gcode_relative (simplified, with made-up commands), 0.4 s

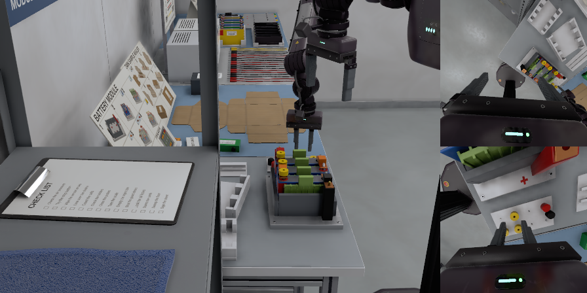R 266 -371 86, -1 0 -100, 71 -70 -1, 32. L 511 -5 439, 0 0 -100, 0 -100 0, 110. Base. Camera 1296 849 829, -46 -78 -42, -86 51 -2

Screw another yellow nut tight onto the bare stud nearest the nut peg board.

T1 G91 G1 X0.7 Y-1.2 Z-6.1
